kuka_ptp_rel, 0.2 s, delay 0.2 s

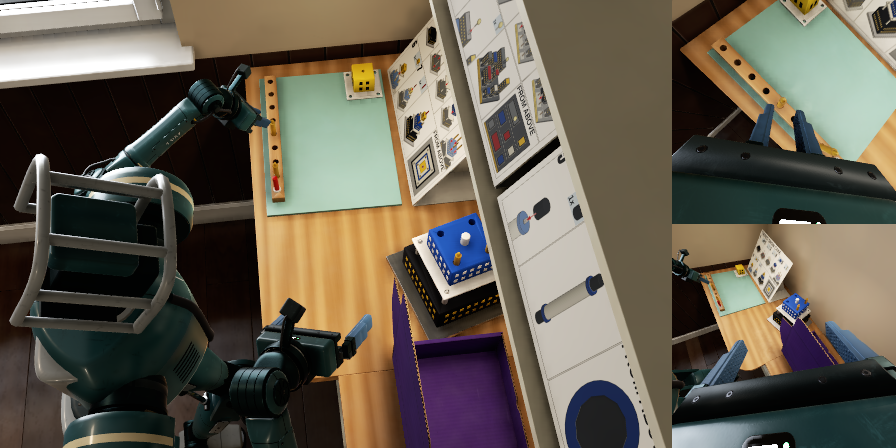R joints 84 38 -31 128 -90 89 9, 364 -61 516, 46 69 -56, 89 -32 33, 110. L joints -36 30 60 111 -133 73 2, 239 640 120, 48 33 -81, 58 -82 1, 28. Torso joints 410. Base. Camera 357 -547 1623, 2 51 -86, 100 -7 -1

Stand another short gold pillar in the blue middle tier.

; hold
